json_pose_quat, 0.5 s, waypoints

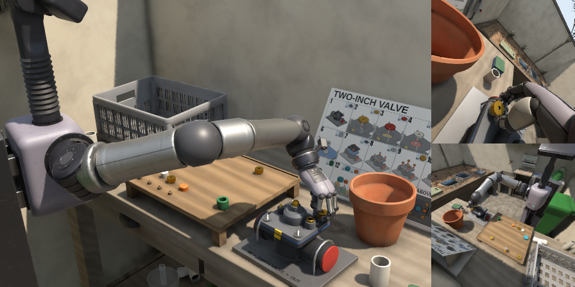R 531 -407 120, 0 1 -100, -6 -100 -1, 15, tips 5 26 103, 20 55 105, 6 52 104, -8 34 51. Base. Camera -178 -1133 768, 46 78 -42, 85 -53 -4
{"arm": {"position": [0.531, -0.407, 0.120], "rotation": [0.003, -1.000, 0.030, 0.001], "gripper": 0.015, "thumb": [0.005, 0.026, 0.103], "index": [0.020, 0.055, 0.105], "middle": [0.006, 0.052, 0.104], "ring": [-0.008, 0.034, 0.051]}, "base": [0.000, 0.000, 0.000]}

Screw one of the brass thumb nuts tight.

{"arm": {"rotation": [0.003, -1.000, 0.010, 0.001], "gripper": 0.000, "thumb": [0.020, 0.044, 0.098], "index": [0.018, 0.045, 0.102], "middle": [0.005, 0.046, 0.102], "ring": [-0.008, 0.034, 0.050]}, "base": [0.000, 0.001, 0.000]}
